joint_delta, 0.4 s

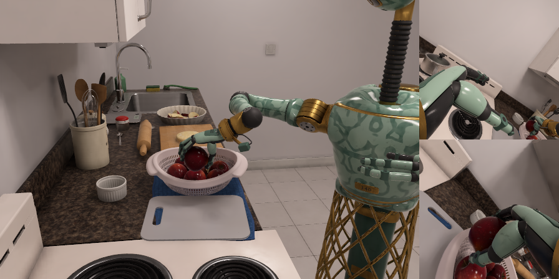R joints 139 88 47 135 38 106 -91, 346 -405 142, 10 -35 -93, 55 -76 35, 60, tips 13 3 104, 18 74 106, 3 77 105. L joints 142 56 32 112 55 -33 -47, 403 65 291, -20 -97 -9, -97 21 -12, 81, tips 13 10 103, 18 -89 104, 3 -89 105. Torso joints 727. Camera 1021 171 534, -74 -58 -35, -61 79 0

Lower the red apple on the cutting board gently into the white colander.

R474590465410354434568485t501518500i499487500m500494500 L500500499499499499501500
